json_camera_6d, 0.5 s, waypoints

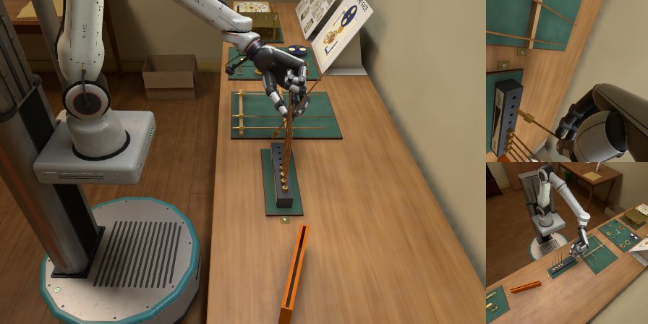R 127 -134 998, 12 88 -46, 92 7 38, 0, tips 21 56 176, 34 76 178, 8 76 177, -15 60 80, -31 60 73. Base. Camera 743, 1 -74 -67
{"arm": {"position": [0.127, -0.134, 0.998], "rotation": [-0.368, 0.473, 0.800, 0.922, 0.074, 0.380], "gripper": 0.000, "thumb": [0.021, 0.056, 0.176], "index": [0.034, 0.076, 0.178], "middle": [0.008, 0.076, 0.177], "ring": [-0.015, 0.060, 0.080], "little": [-0.031, 0.060, 0.073]}, "base": [0.000, 0.000, 0.000]}

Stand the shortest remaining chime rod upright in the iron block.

{"arm": {"position": [0.123, -0.102, 0.970], "rotation": [-0.143, 0.659, 0.739, 0.988, 0.143, 0.064], "gripper": 0.000, "thumb": [0.022, 0.068, 0.172], "index": [0.032, 0.069, 0.176], "middle": [0.008, 0.071, 0.175], "ring": [-0.015, 0.061, 0.079], "little": [-0.031, 0.060, 0.073]}, "base": [0.000, 0.000, 0.000]}
